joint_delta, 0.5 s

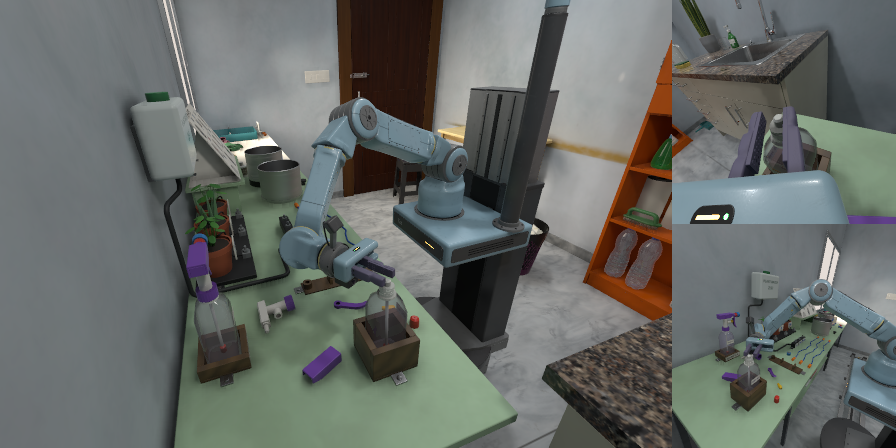R joints -14 61 22 80 46 95 15, 511 436 188, -49 87 1, 87 49 0, 21. Torso joints 493. Camera 720 839 523, -28 -85 -45, -94 34 -4

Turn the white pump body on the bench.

R503503499489492508505501
